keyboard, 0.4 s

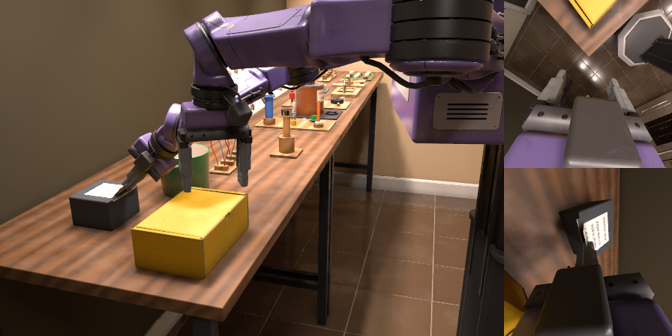R -293 406 1085, -67 70 25, -66 -71 25, 0. L -66 278 746, -5 100 4, 96 3 29, 80. Base. Camera 508, -1 33 94, 100 3 0

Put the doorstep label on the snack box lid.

R> r6 z3 L> w1
